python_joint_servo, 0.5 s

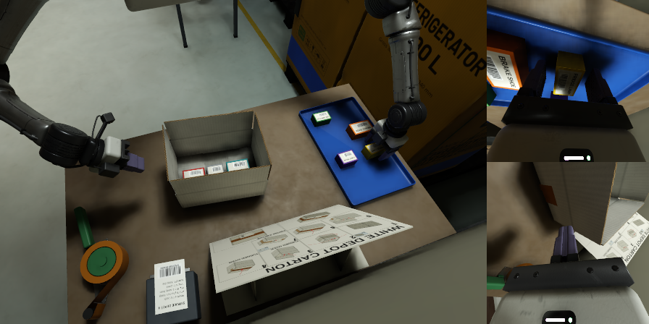R joints 17 57 -37 113 87 -60 38, 414 -237 186, 9 66 -74, 10 74 67, 0. L joints 62 54 -104 59 97 -50 -82, 509 514 37, 0 -4 -100, 100 6 0, 68. Torso joints 481. Base. Camera 820 -102 808, -46 18 -87, 33 94 2
right.servo_j([0.303, 0.991, -0.638, 1.980, 1.511, -1.051, 0.670])
right.gripper.move(0.000)
left.servo_j([1.082, 0.934, -1.812, 1.034, 1.693, -0.869, -1.434])
left.gripper.move(0.068)
torso.move(0.481)
base.move(0.000, 0.000, 0.000)

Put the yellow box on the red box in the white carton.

left.servo_j([1.082, 0.936, -1.812, 1.039, 1.690, -0.868, -1.431])
left.gripper.move(0.028)
